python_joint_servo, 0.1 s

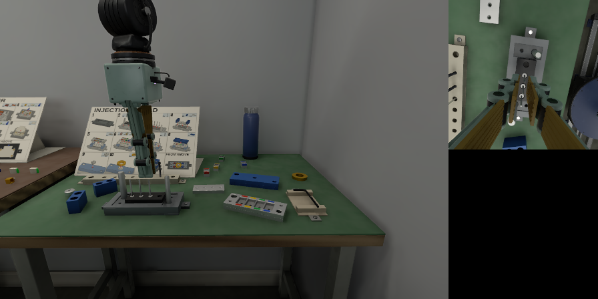R joints 27 41 119 0 20 64, 620 -304 893, 1 0 -100, -100 2 -1, 14. Torso joints 167. Base. Camera 97 -494 1089, 96 -1 -28, -1 -100 -1
arm.servo_j([0.475, 0.711, 2.081, -0.004, 0.342, 1.116])
arm.gripper.move(0.014)
torso.move(0.167)
base.move(0.000, 0.000, 0.000)

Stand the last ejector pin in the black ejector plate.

arm.servo_j([0.441, 0.699, 2.033, -0.006, 0.407, 1.152])
arm.gripper.move(0.017)
